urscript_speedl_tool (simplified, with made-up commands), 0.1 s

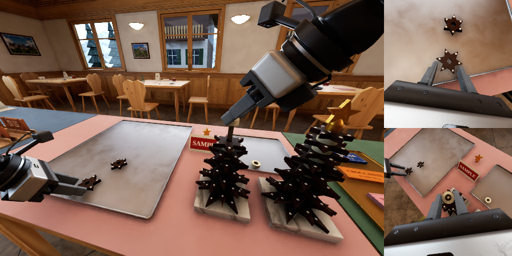R 83 93 238, -43 77 48, 74 0 67, 28. L -325 306 246, 31 84 45, 82 0 -57, 49. Base. Camera 1132, 0 45 89, 100 0 0

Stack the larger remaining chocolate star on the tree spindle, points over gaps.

right: speedl(in_tool([-0.075, -0.008, 0.080, 0.00, 0.00, 0.00]), a=5)
right: rq_move(254)
left: speedl(in_tool([0.007, -0.008, 0.011, 0.00, 0.00, 0.00]), a=5)
left: rq_move(142)
set_base([0.000, 0.000, 0.00])
